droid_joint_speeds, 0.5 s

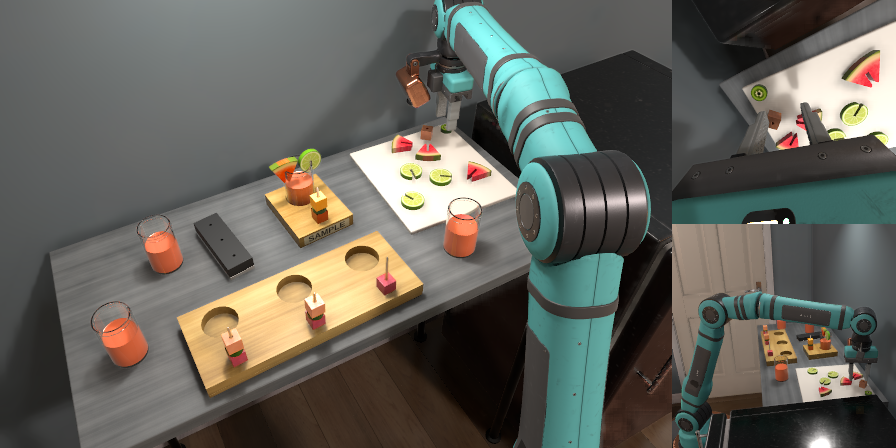R joints 12 17 79 0 84 -100, 813 -158 952, -1 1 -100, -100 3 1, 46. Base. Camera -83 330 1625, 69 -18 -70, -29 -96 -5

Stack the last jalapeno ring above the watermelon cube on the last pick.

[0.02, 0.06, -0.07, 0.00, 0.01, -0.06, 0.58, 0.000, 0.000, 0.000]
